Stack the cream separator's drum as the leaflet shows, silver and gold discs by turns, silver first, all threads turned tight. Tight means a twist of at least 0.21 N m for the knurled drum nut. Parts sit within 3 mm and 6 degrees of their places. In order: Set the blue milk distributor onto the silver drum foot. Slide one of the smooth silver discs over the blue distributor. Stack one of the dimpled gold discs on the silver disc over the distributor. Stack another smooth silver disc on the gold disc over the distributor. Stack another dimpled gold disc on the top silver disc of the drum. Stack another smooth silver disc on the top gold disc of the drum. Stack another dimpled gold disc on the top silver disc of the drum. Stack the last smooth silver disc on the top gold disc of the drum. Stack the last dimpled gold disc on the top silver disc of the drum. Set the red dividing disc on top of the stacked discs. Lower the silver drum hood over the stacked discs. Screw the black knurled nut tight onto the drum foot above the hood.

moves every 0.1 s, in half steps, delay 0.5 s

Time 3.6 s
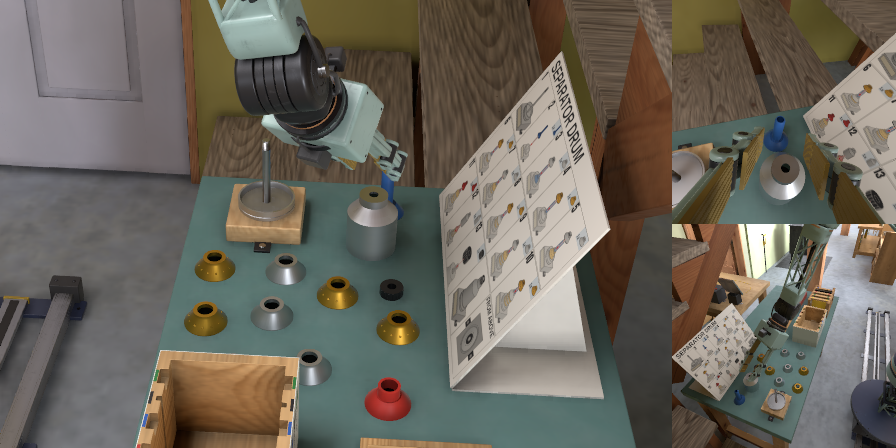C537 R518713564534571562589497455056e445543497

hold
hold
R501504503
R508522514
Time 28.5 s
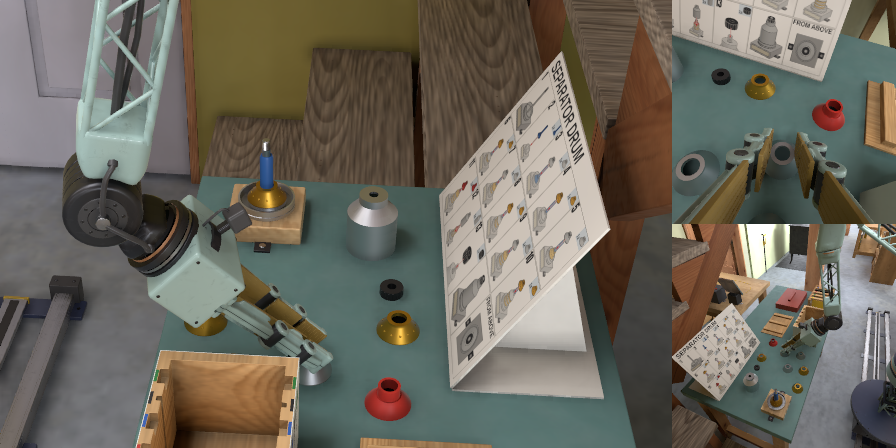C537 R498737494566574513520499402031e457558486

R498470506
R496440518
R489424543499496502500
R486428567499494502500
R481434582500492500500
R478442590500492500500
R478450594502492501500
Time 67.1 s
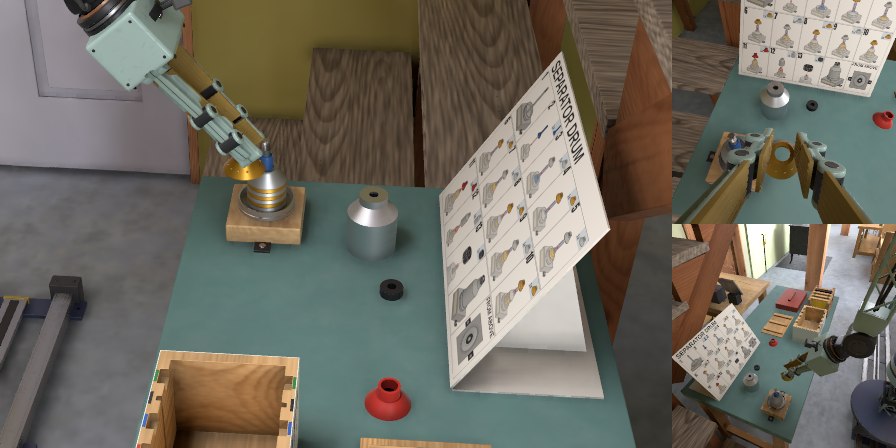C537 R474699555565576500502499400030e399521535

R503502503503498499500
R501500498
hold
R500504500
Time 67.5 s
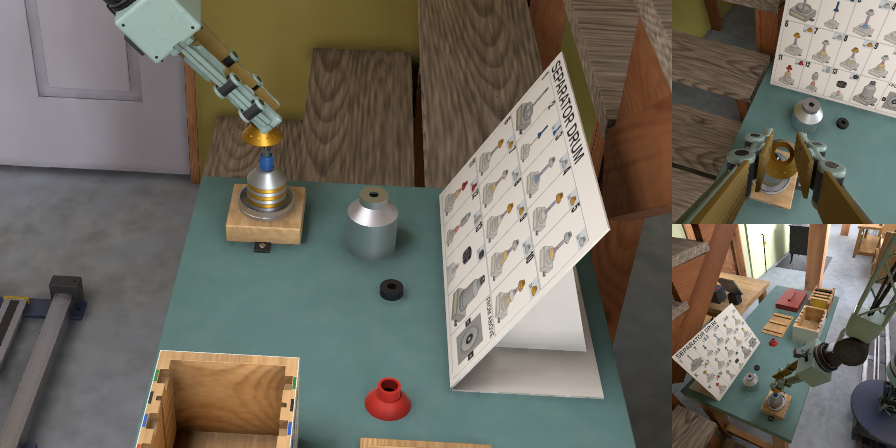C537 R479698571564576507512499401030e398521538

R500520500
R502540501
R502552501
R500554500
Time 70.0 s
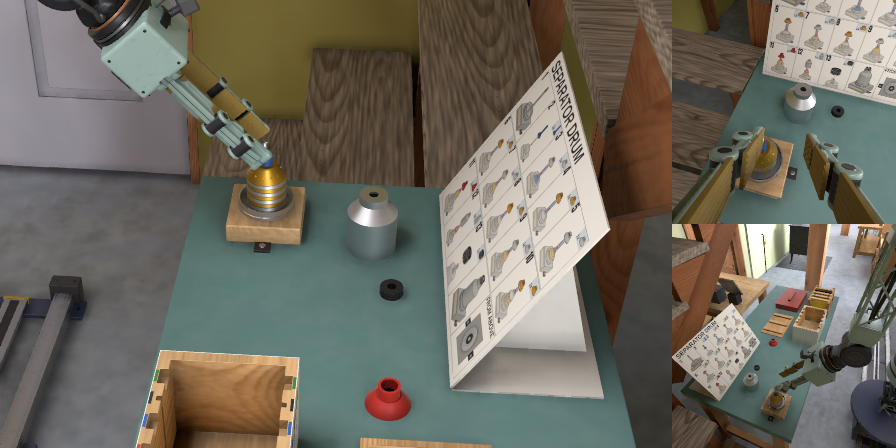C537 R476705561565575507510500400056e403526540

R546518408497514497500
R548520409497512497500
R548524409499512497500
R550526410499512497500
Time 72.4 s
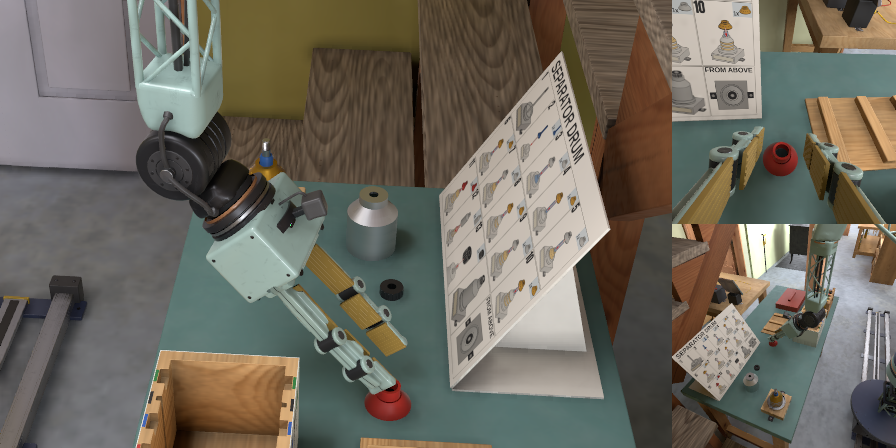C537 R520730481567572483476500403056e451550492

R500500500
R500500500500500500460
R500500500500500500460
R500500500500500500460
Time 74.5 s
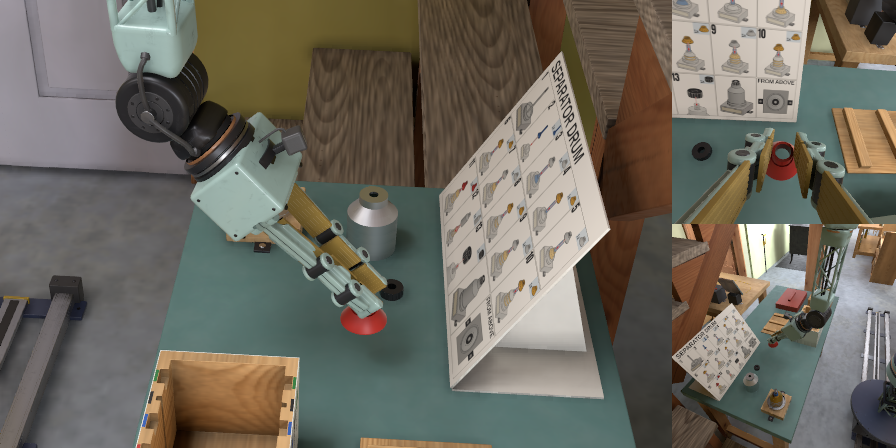C537 R513716500569572490486500401029e440540502

R458472591502486501500
R458472591502486501500
R458474591502484501500
R458476591502484501500
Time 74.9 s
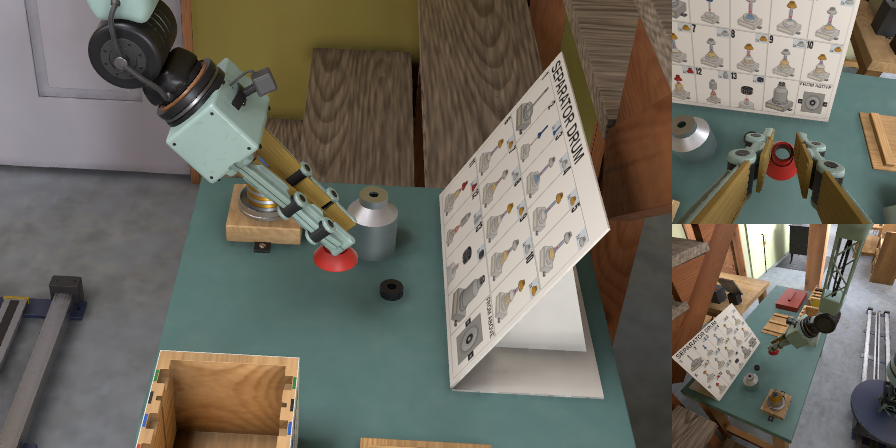C537 R504708520570572496495499400029e428531513

R458478593502486501500
R458482593501486503500
R460488587501486503500
R464494581502488501500
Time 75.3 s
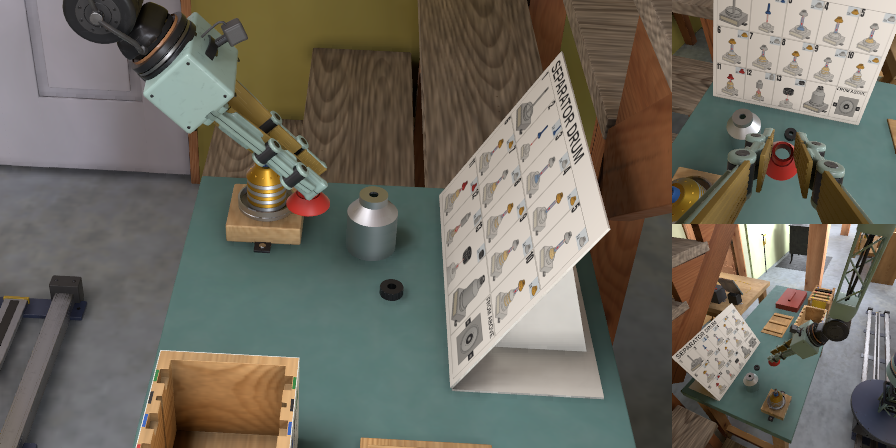C537 R494701540570572503505499400029e416526523

R473502563502492501500
R481506540
R491504518
hold
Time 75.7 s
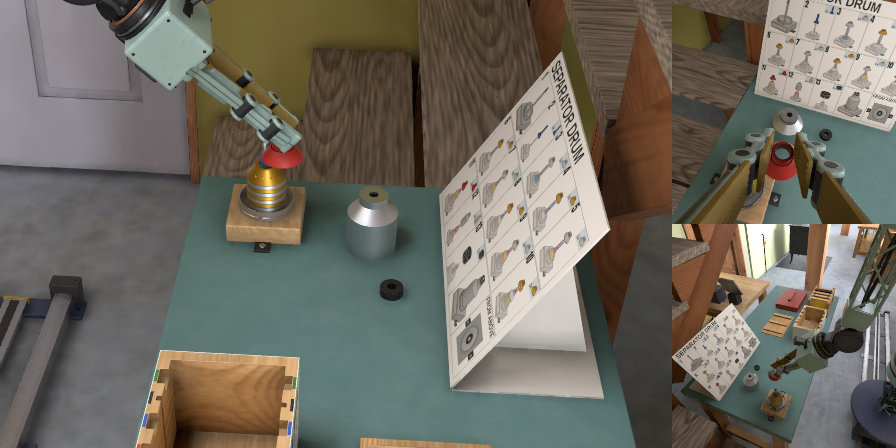C537 R485697560569572510515499401029e405522531

R501500498500498500500
hold
R502504501
R502526501
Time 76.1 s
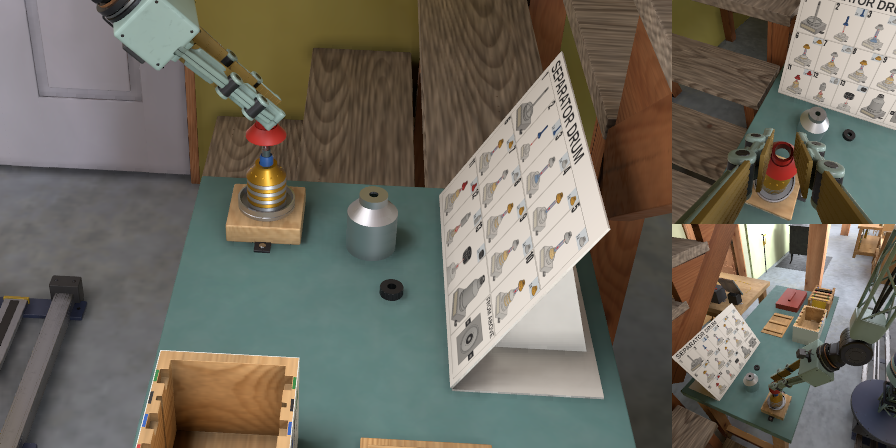C537 R479697572568572513519499402029e399522538

R502548501
R502560501
R500558500
R500546500
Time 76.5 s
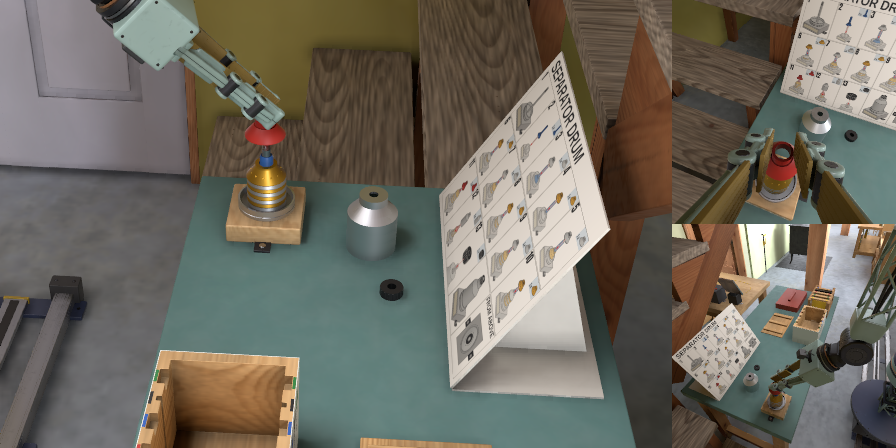C537 R479697572568572514520500402029e399522538

R500532500502500501527
R498516499
hold
hold
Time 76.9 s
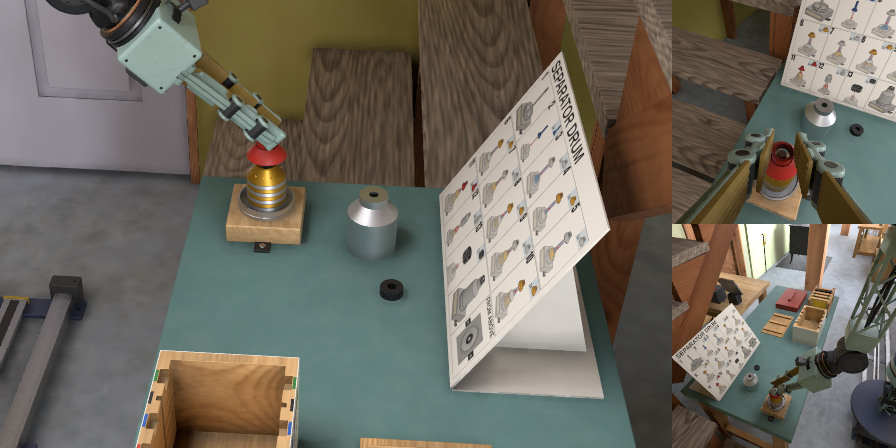C537 R480708572568572513520499402029e404530543

hold
hold
hold
hold
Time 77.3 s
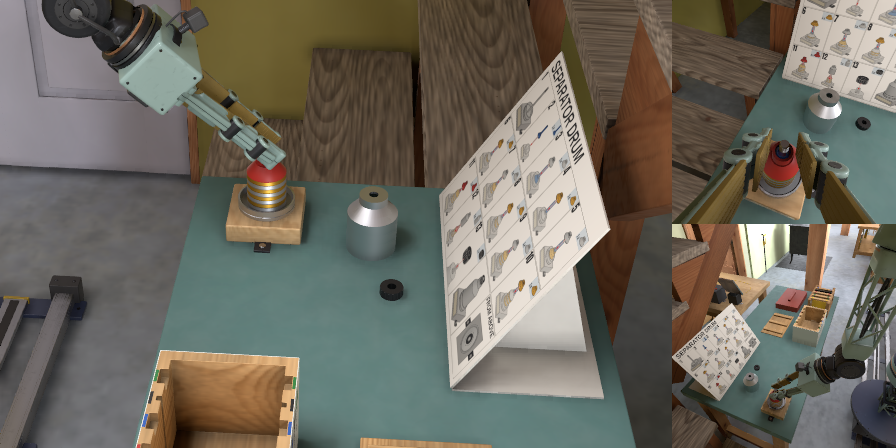C537 R479714572568572514520500402042e408536547

R489476496500500500510
R483452489
R508440477498494499500
R550448469498488499500
R578466462500484500500
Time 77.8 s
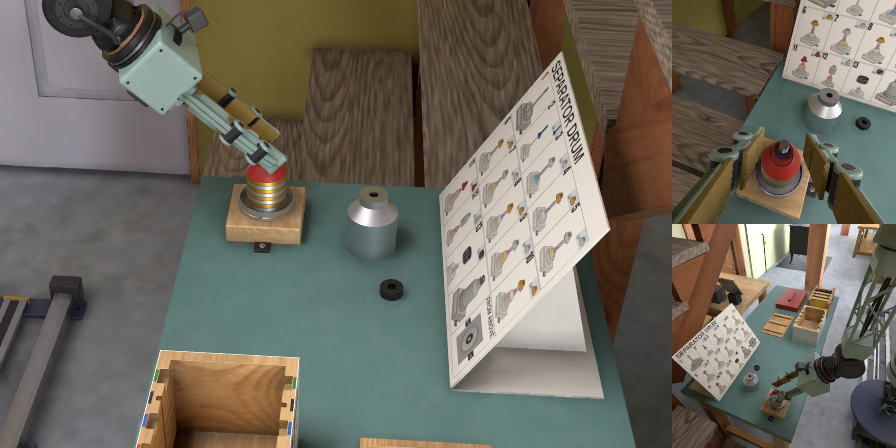C537 R479713572568572514520500402056e408536547

R586486463503480499500
R596506465503480499500
R593516466503482499500
R583526471503482497500
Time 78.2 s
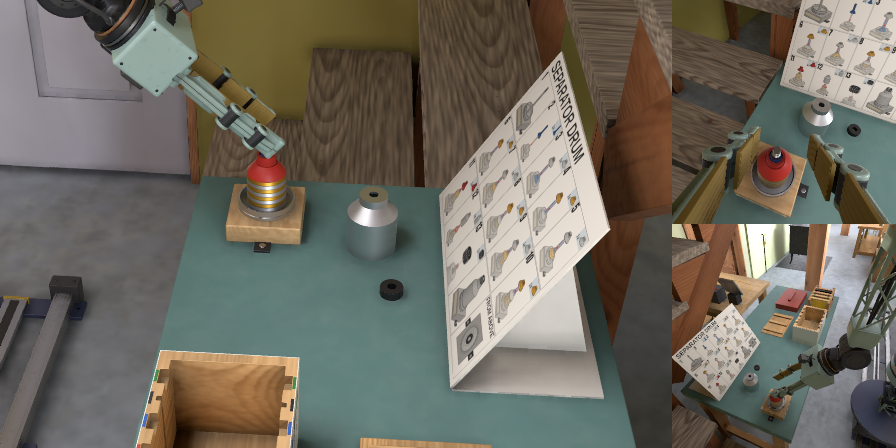C537 R480704569568572515523499403066e405529542

R571536475501484496500
R548534486501490496500
R525530494503494499500
R511518500
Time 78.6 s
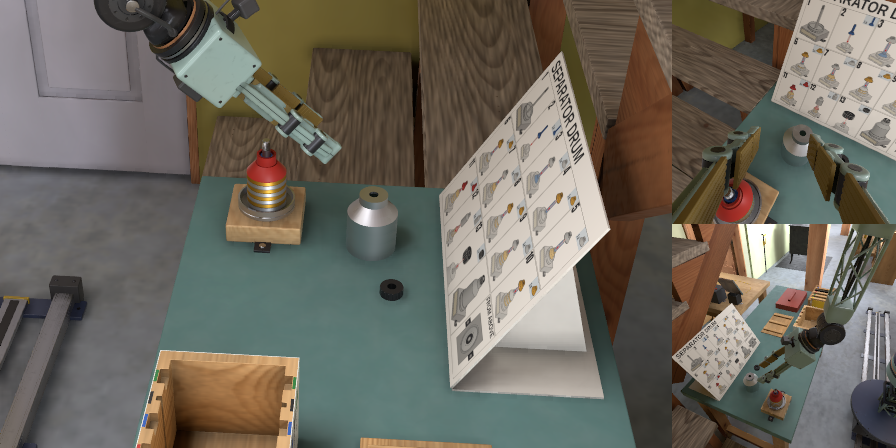C537 R499701561565572525536499407066e416527525

hold
hold
hold
R508518503
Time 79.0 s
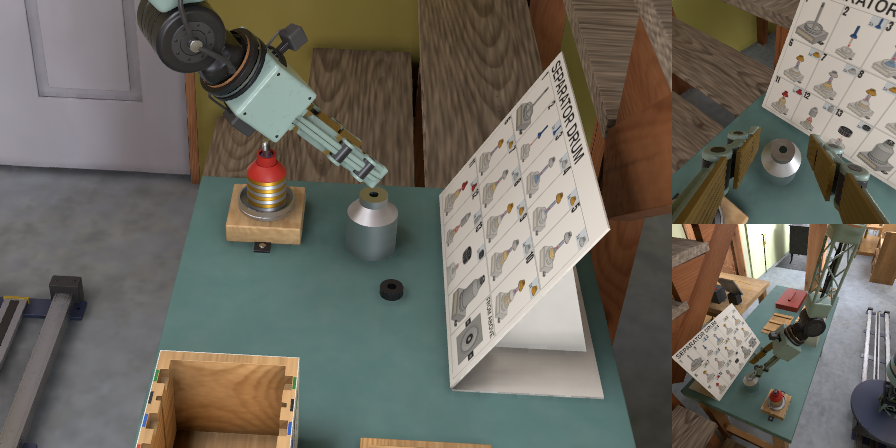C537 R513708557563571531545500411066e429534516

R514534507
R520546509
R516542508
R514532507
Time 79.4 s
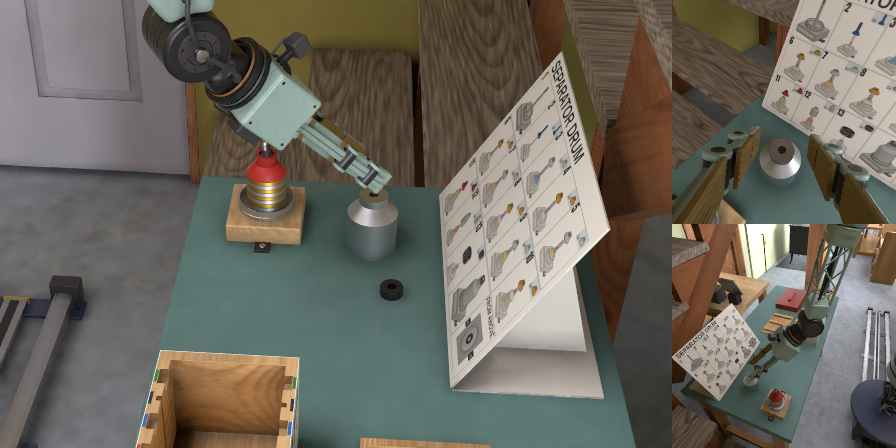C537 R513710557563570532545500411066e432536515

R509522505
R503508503
hold
hold
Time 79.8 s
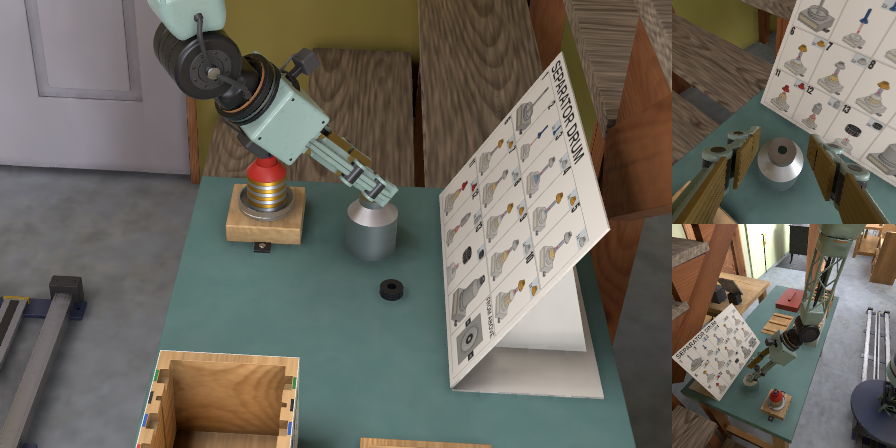C537 R517717558563570532545500411066e436542517

R500500500500500500460
R500500500500500500460
R500500500500500500460
R500500500500500500460
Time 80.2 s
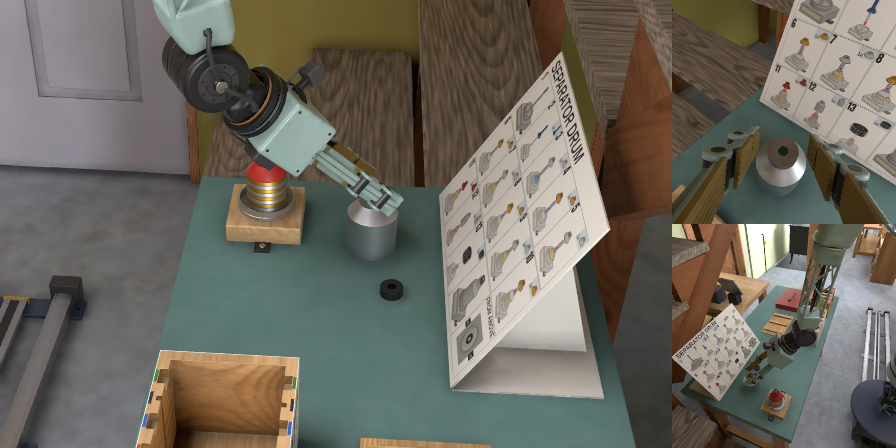C537 R518721559563570532545500411066e439547519

R500500500500500500460
hold
hold
hold
R498472499
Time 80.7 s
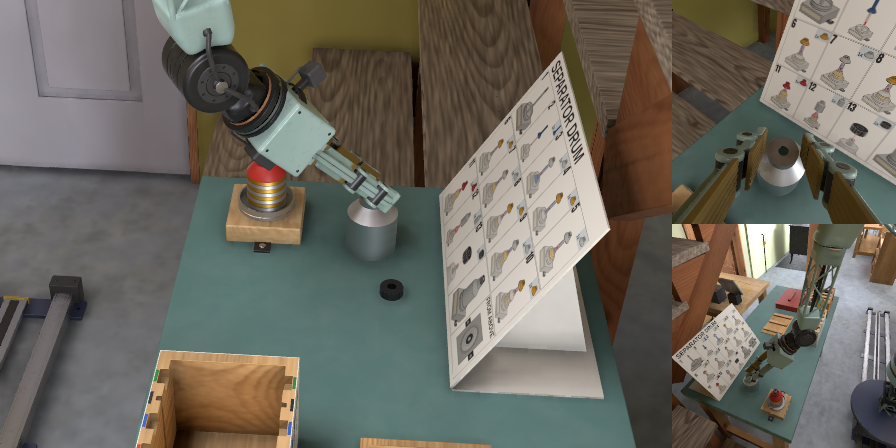C537 R518721559563570532545500411040e439547519

R496442501
R483418505497498501500
R473410509
R461406513500496500500
R451410516
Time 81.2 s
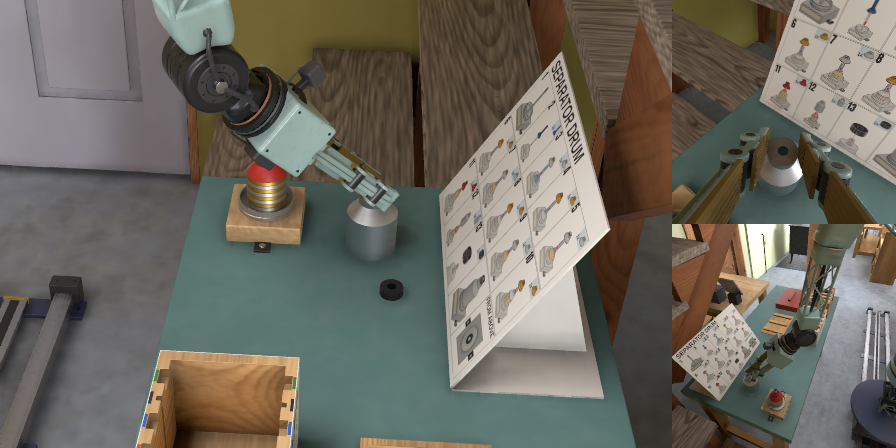C537 R518721559563570532545500411040e439547519

R442420519502496501500
R432428522500494500500
R423440525500494500500
R417454529
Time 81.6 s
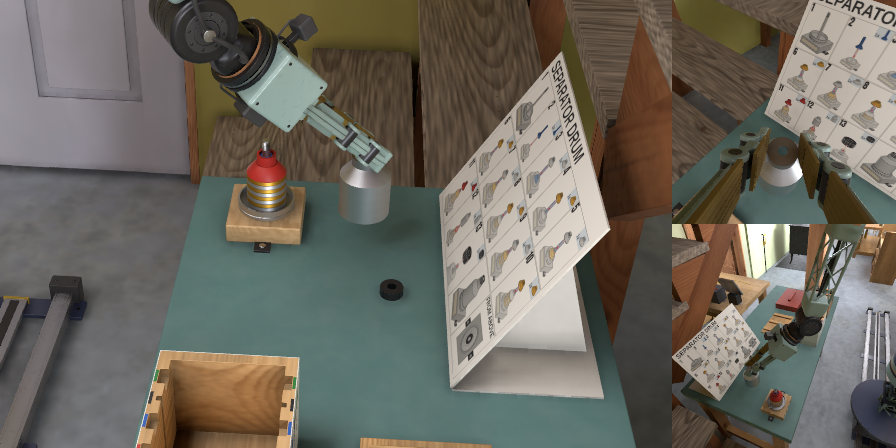C537 R514703561563571532546499411040e429534516

R417474529500496500500
R420494526500494500500
R439508522
R458512515
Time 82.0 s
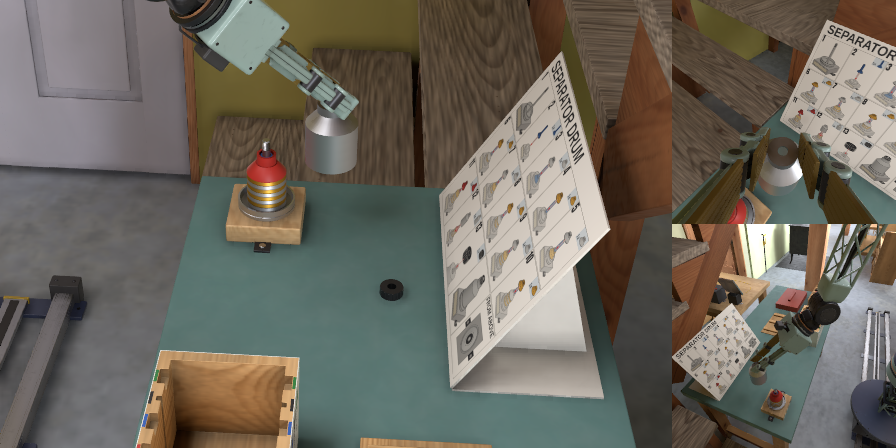C537 R500686565562570535549499413040e412518513

R483510506
hold
R500500500
hold
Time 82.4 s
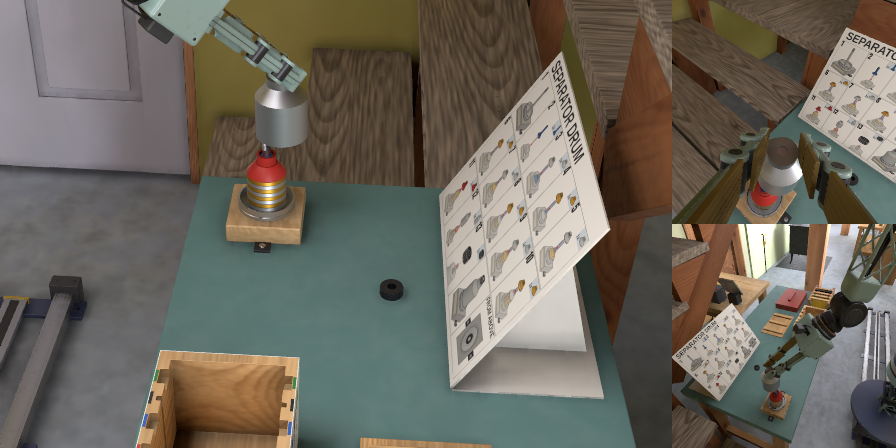C537 R483681571562570536552499414040e400511516

R499504502
R499522502
R499544502
R499560502
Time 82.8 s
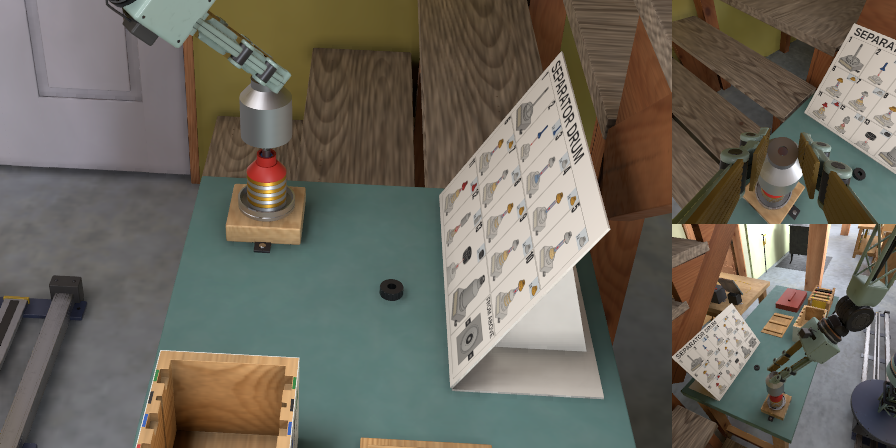C537 R479682572561570537552499415040e398511519

R498566499
R500564500
R500560500
R500548500
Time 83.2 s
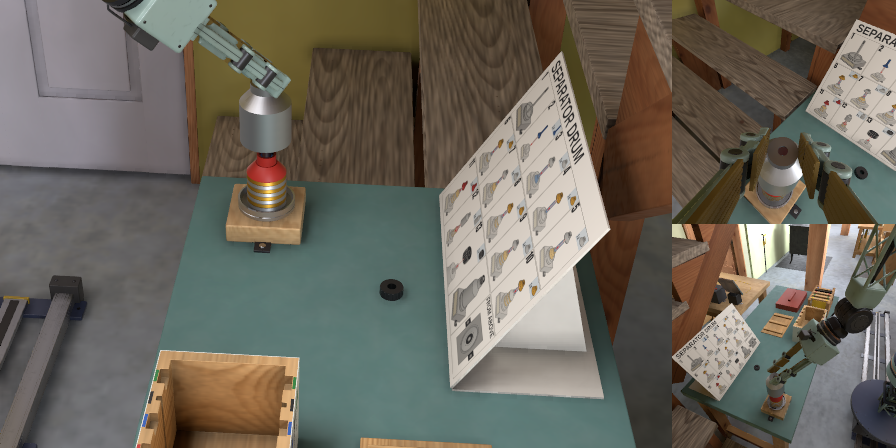C537 R479686572561570537552499415040e400512520

R500534500
R498528499
R500528500
R500526500
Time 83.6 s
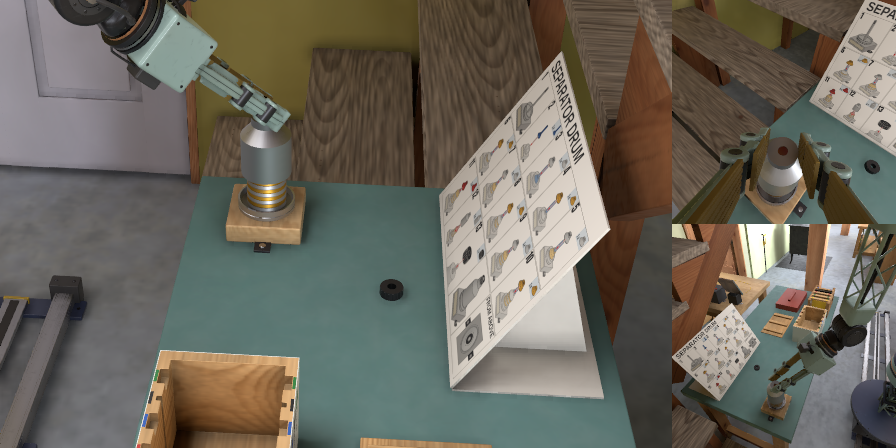C537 R479700572561570537552500415040e409523527

R500522500
R498510499
hold
hold
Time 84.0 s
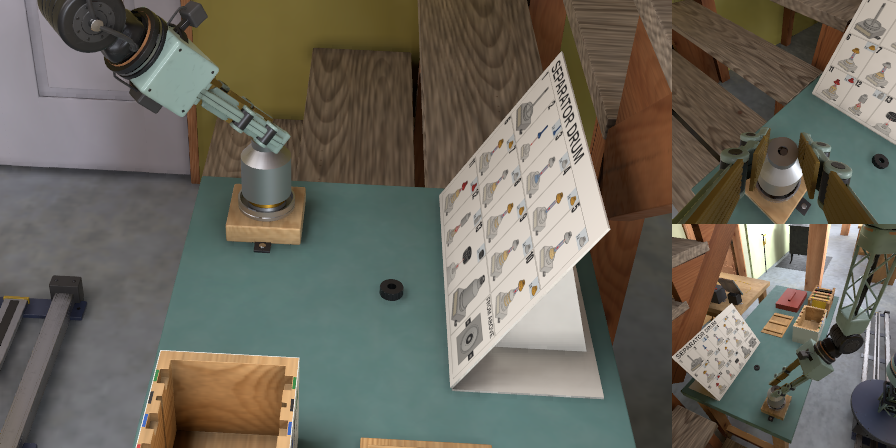C537 R479708572561570537552499415040e415531532

R500500500
R500500500500500500526
R500500500500500500500
hold
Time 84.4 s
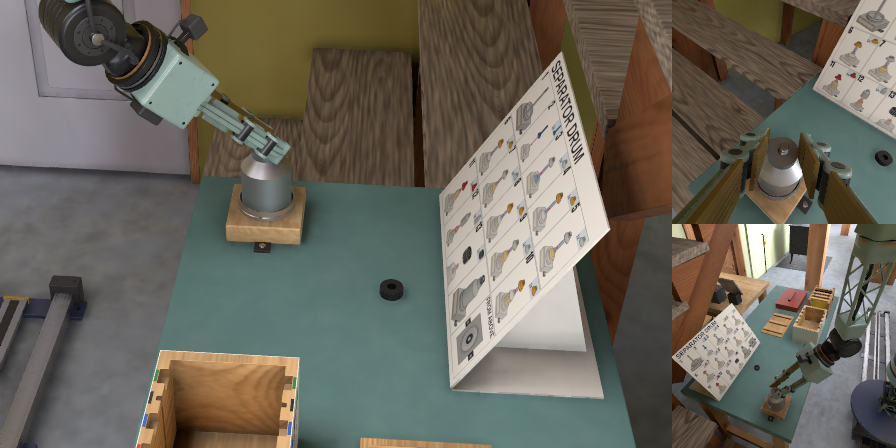C537 R479712572561570537552499415040e418535534

hold
hold
hold
hold
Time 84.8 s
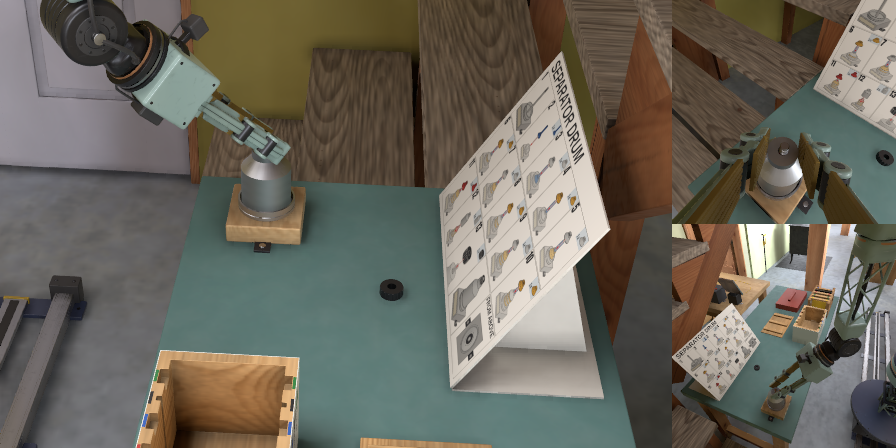C537 R479712572561570537552500415040e418535534

hold
R491476490
R485454477499500497490
R500448466490492498500
R523464461478484501500
R540480459474482501500
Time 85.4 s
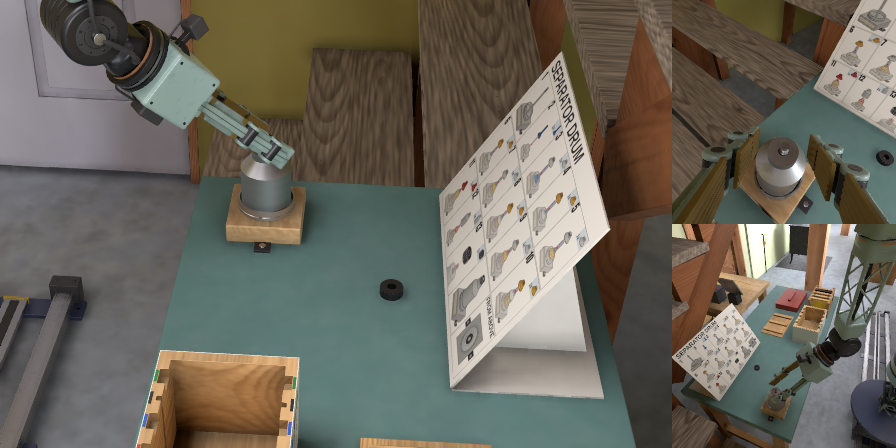C537 R479712572561570537552500415066e418535534

R543490463473480503500
R547504466473478505500
R544506467473478505500
R541510468473478503500
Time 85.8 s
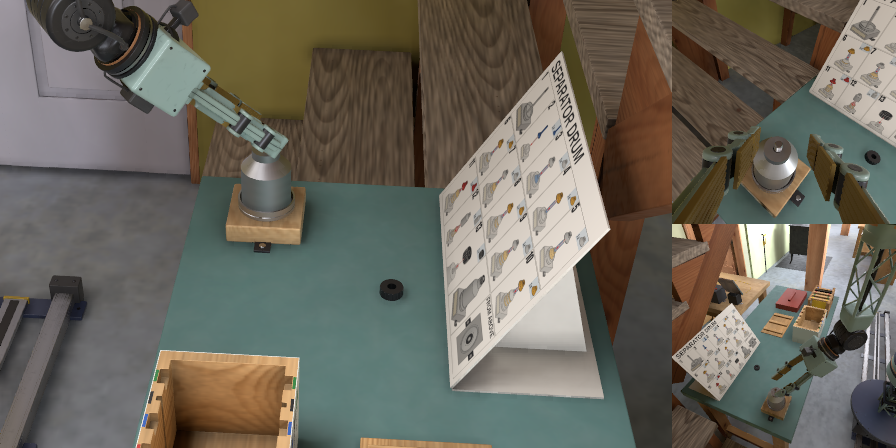C537 R478704568561570536554496416062e414527528

R543514469475478506500
R541516470476476506500
R543518471476476506500
R543520471476476508500
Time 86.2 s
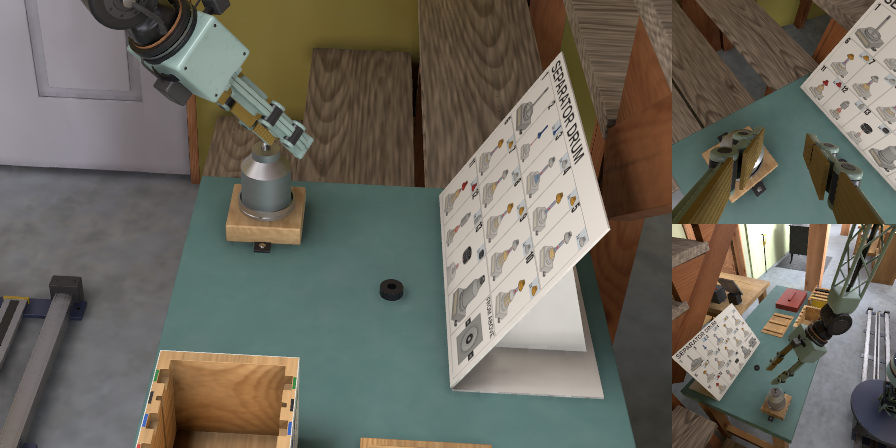C537 R487702560554578531567482428056e415522517

R543522471478476509500
R540524472479476510500
R540524472481474510500
R541526468483474511500
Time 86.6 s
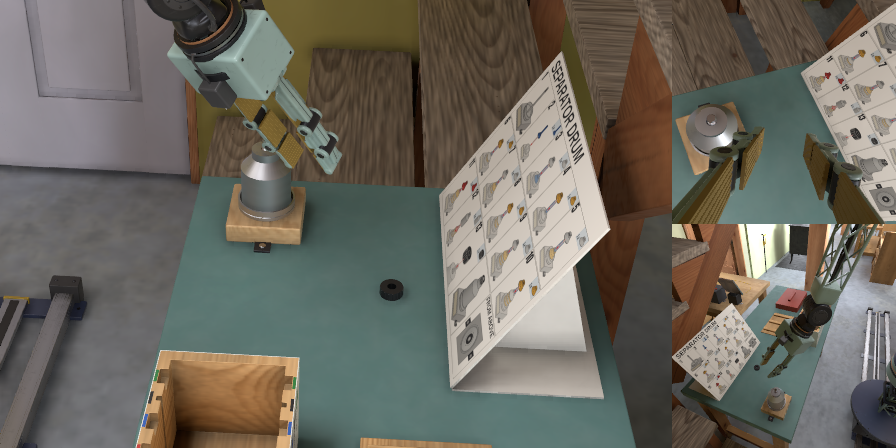C537 R496705553545586524580473446056e419523512

R542526466485472512500
R537526473485472512500
R536528477485472512500
R534530476485470512500
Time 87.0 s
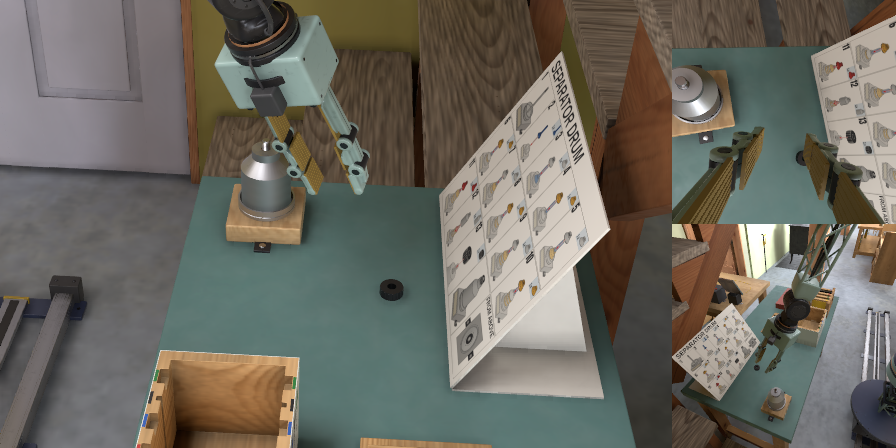C537 R505710547535592517590472468056e426527509

R534532476487470512500
R530532481488472510500
R528534482490472511500
R523534485491472512500
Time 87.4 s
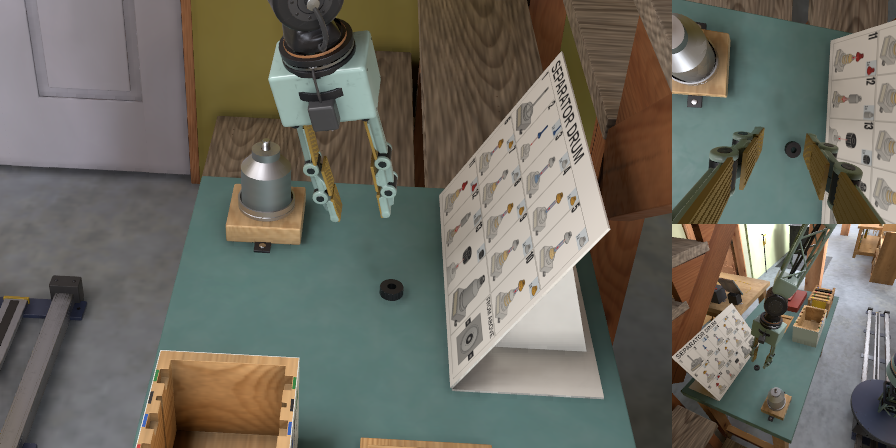C537 R514715541522597512597479491056e435535506

R520536486492476510500
R512532491493484506500
R508526496497492503500
R503516497
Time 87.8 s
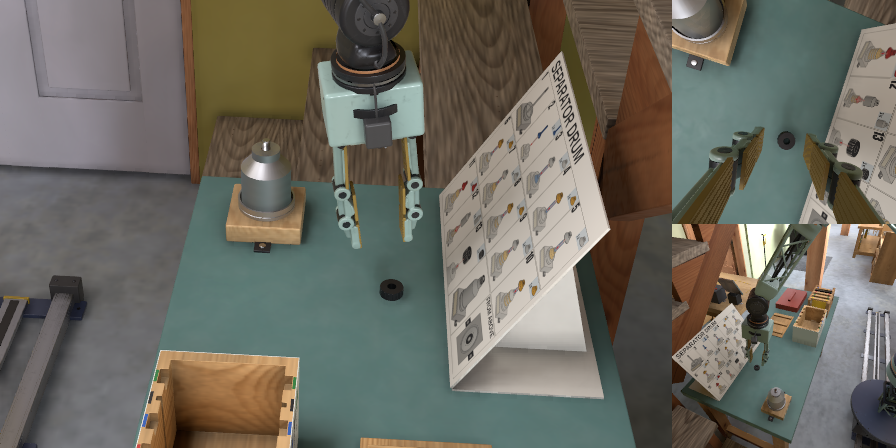C537 R521722536510599505598489515056e444546505

hold
hold
R499500502500500500500
hold
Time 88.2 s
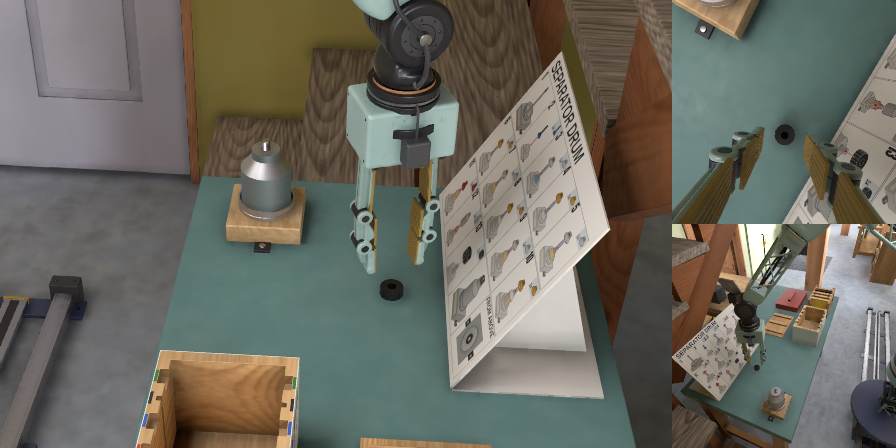C537 R525729533501600501594499533056e451556506

hold
R502524501
R502548501
R500552500
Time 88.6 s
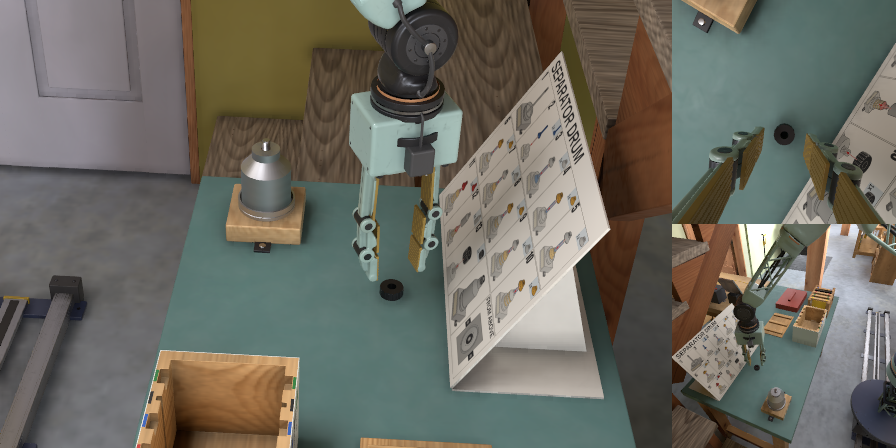C537 R526731533500600500594500534056e452558506

R500534500
R502514501
R500506500
hold
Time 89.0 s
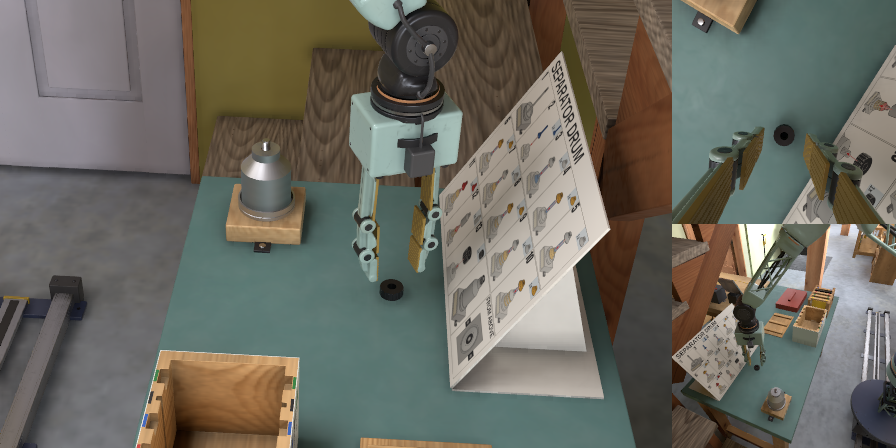C537 R526733533500600500594500534056e453560507

R500500500500500500460
R500502500500500500460
R500500500500500500460
R500498500500500500460
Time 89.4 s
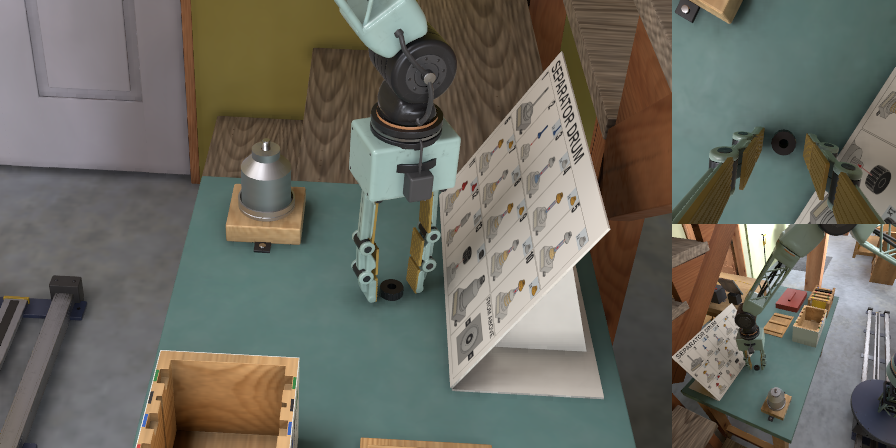C537 R526741533500600500594500534056e456565508

R500500500500500500464
hold
hold
hold
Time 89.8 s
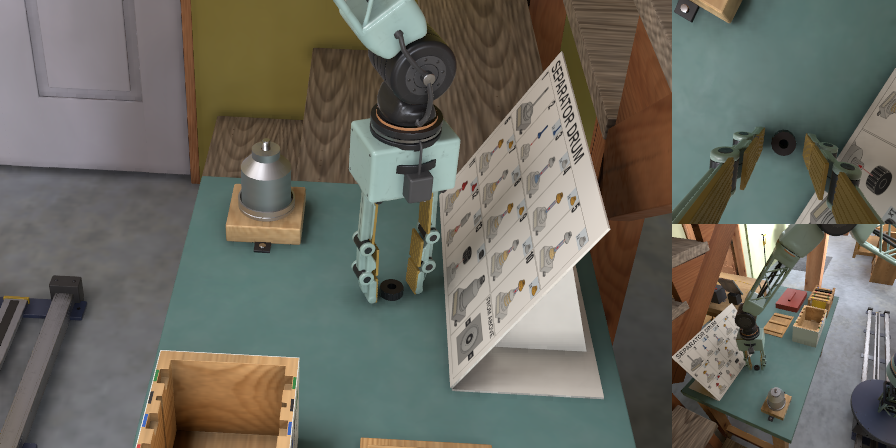C537 R526741533500600500594500534050e456565508

R497472503
R491448507500498500500
R483440513500486500500
R479454518500474500500
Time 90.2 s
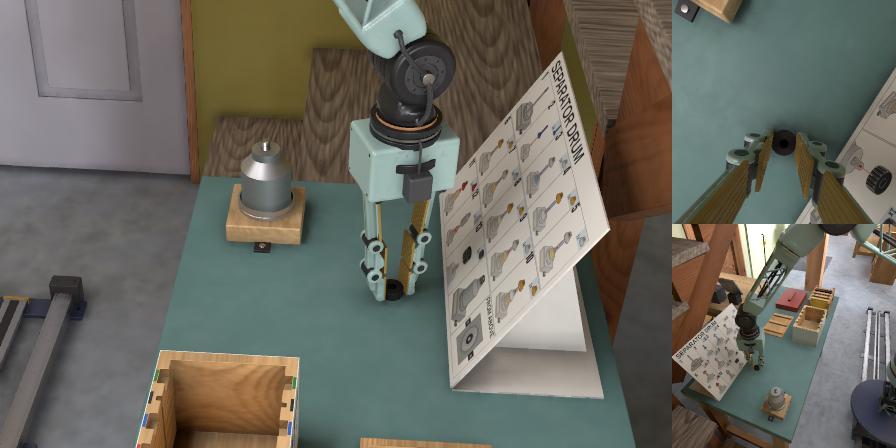C537 R526741533500600500594500534030e456565508

R475462523499468502500
R472462524499466502500
R471468526499464502500
R471468526499464502500
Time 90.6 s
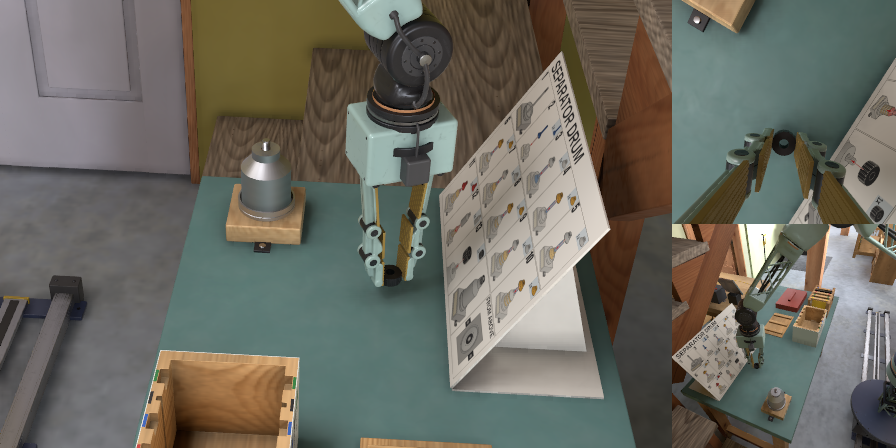C537 R525734534501600501593499536030e453561507

R471472528499466502500
R469472527499466502500
R468470529499466502500
R469474527499466502500
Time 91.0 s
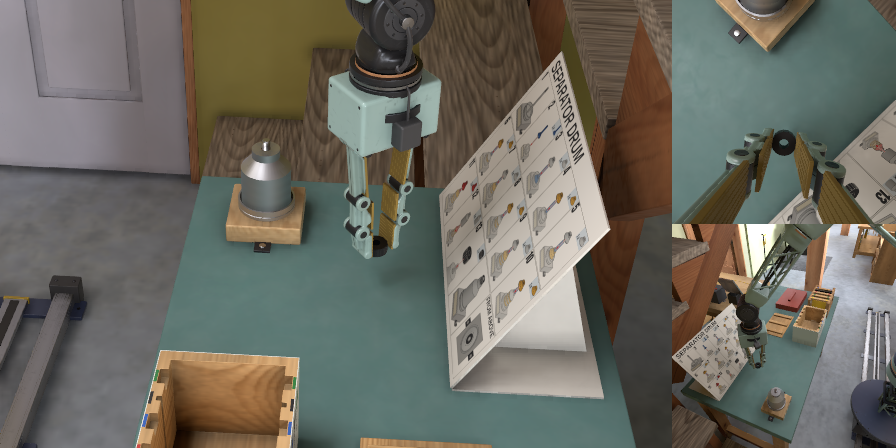C537 R519725539501600500581499558030e447552509

R467474526501466503500
R466474528501466503500
R466476528499466502500
R466476528499466502500
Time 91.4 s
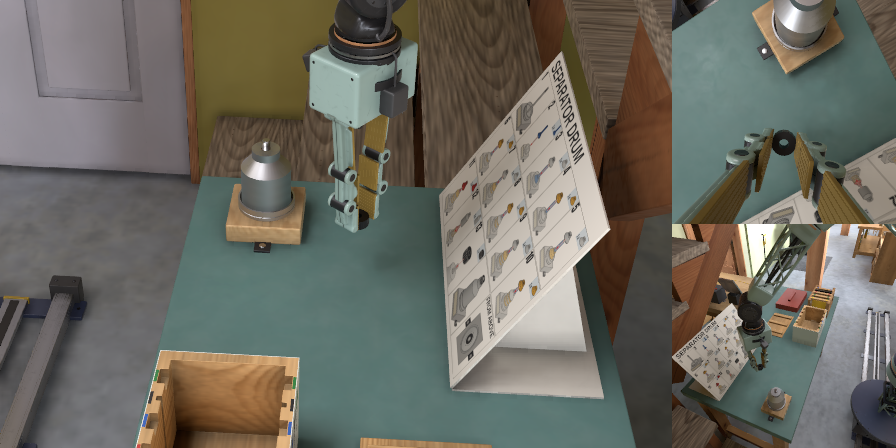C537 R512719545501600500563500578030e441546513

R466476530501466503500
R467478531501466503500
R466480530499466502500
R464480529500466500500
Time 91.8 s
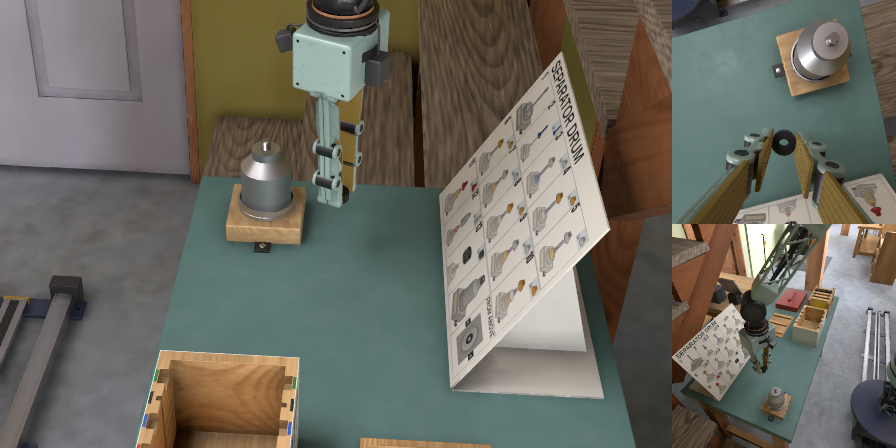C537 R505713551501600500540500591030e435541516

R466480530500466500500
R466482530501466503500
R466484530501466503500
R464486529501466503500
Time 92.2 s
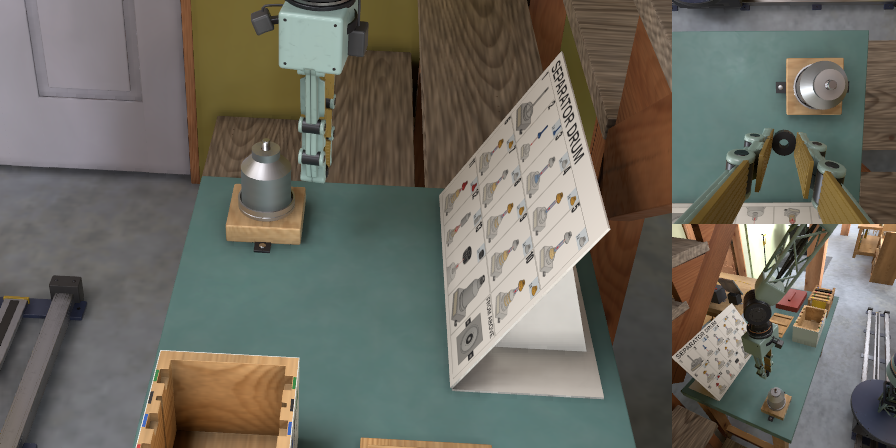C537 R498708558500600500515500599030e429536519

R465490532499468502500
R468496529499472502500
R472500524500480500500
R478502520502490501500
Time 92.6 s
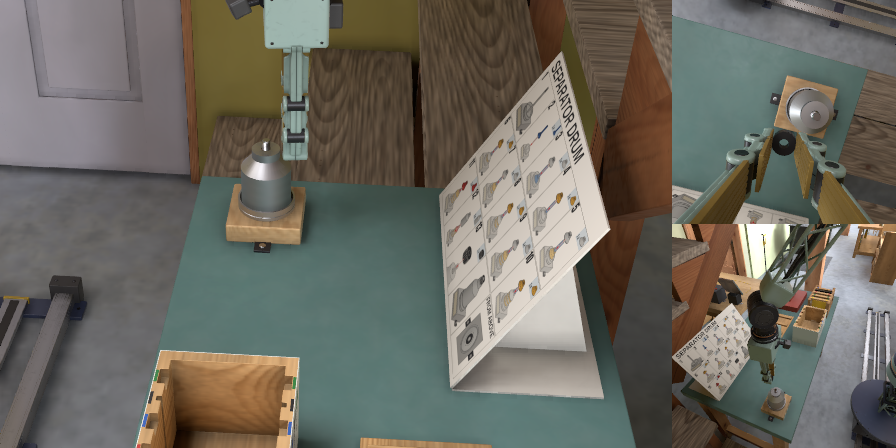C537 R490704564501600500488500599030e423532522

R488502510
hold
hold
R500510500
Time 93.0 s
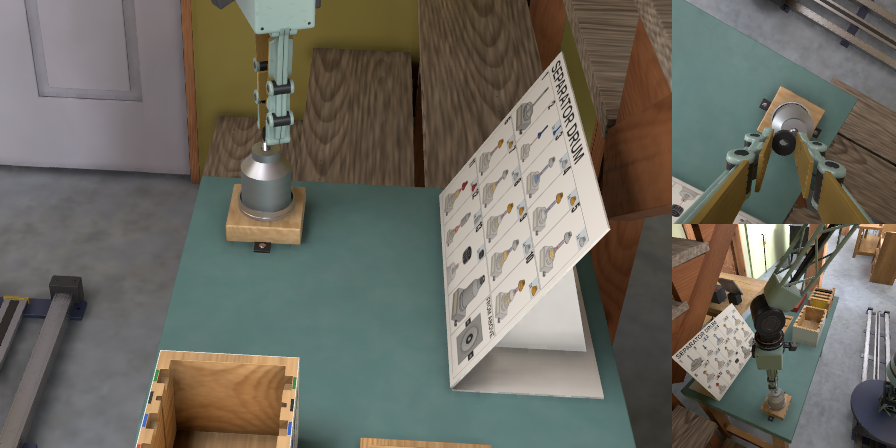C537 R482702571500600499466501594030e418529526

R500520500
R500524500
R500520500
hold
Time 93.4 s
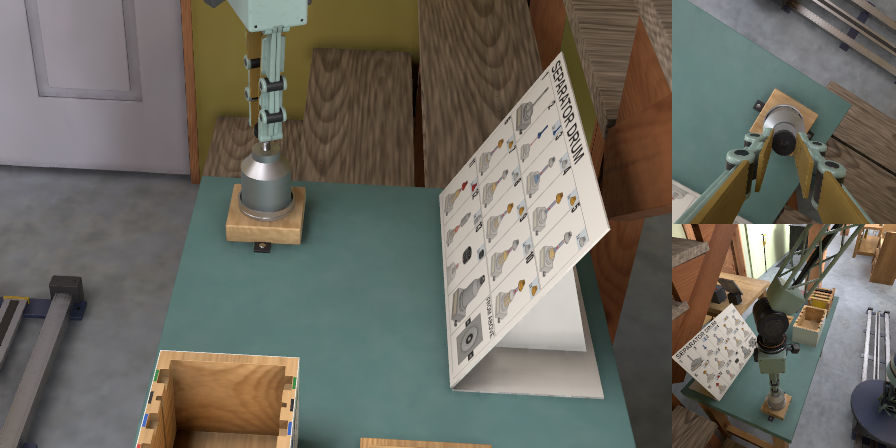C537 R480703573500600500463500593030e417529528

R500504500
hold
hold
R499504502500534500500
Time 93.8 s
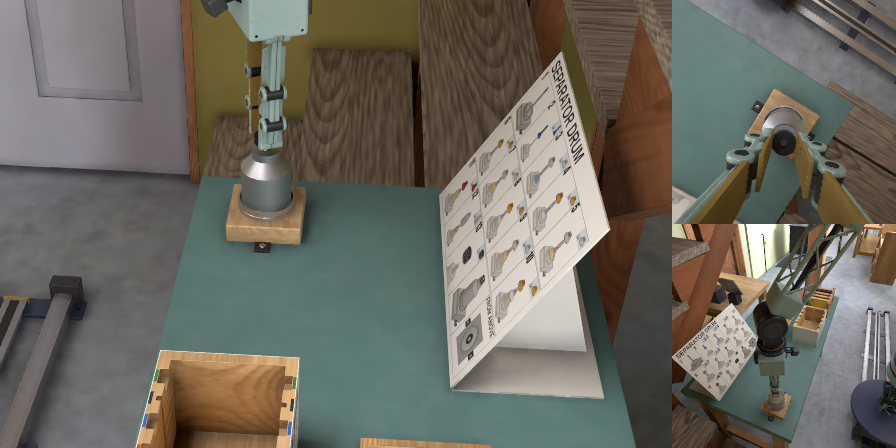C537 R480707573500600500463500593030e418531529

R499504502500568500500
R500504500500580500500
R500504500500580500500
R500504500500582500500
